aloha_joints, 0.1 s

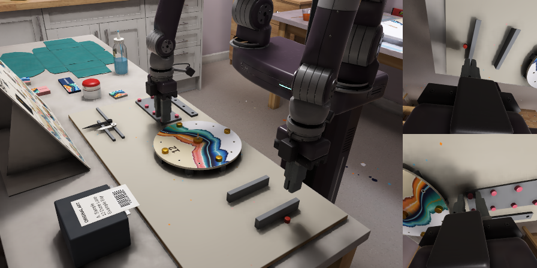R joints -2 22 40 99 1 19 2, 400 -176 42, 0 0 -100, 0 -100 0, 27. L joints 23 18 29 110 0 23 -23, 365 317 94, 1 0 -100, 0 -100 0, 3. Torso joints 715. Base. Camera 862 685 562, -50 -70 -51, -83 56 3
[0.399, 0.309, 0.504, 1.921, 0.003, 0.395, -0.401, 0.03, -0.035, 0.382, 0.694, 1.729, 0.011, 0.330, 0.027, 0.29, 0.715, 0.000, 0.000, 0.000]

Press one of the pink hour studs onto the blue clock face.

[0.400, 0.309, 0.504, 1.921, 0.004, 0.394, -0.402, 0.07, -0.034, 0.393, 0.705, 1.727, 0.008, 0.307, 0.033, 0.29, 0.715, 0.000, 0.000, 0.000]
